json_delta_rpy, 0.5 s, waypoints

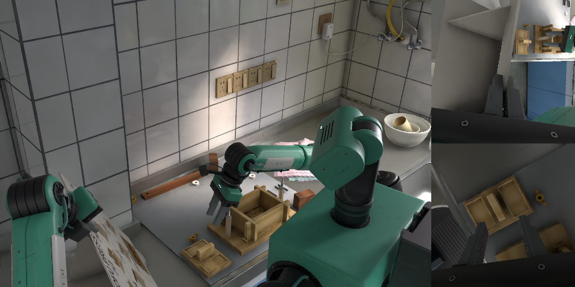R 499 -95 158, 19 33 -93, 88 -47 1, 42. L 441 365 430, 24 -57 -78, -31 -81 50, 3. Base. Camera -224 778 1048, 55 -67 -49, -77 -64 1

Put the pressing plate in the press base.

{"right": {"position": {"x": 2.9, "y": 20.6, "z": -64.4}, "rotation": {"roll": -0.7, "pitch": 1.2, "yaw": 18.5}}, "left": {"position": {"x": -0.1, "y": -0.1, "z": 0.8}, "rotation": {"roll": -0.3, "pitch": 0.0, "yaw": 0.0}, "grip": 0.00}}
